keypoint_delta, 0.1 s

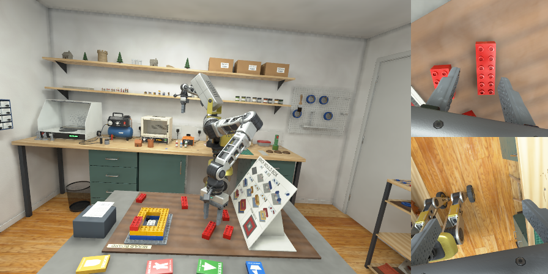R -192 96 1676, 0 100 0, -1 0 100, 110. L 63 476 704, 0 100 0, -81 0 59, 52. Base. Camera 1379, 1 18 98, 100 -7 0

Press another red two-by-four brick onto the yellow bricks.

R500500500 L552507506494499491505500510
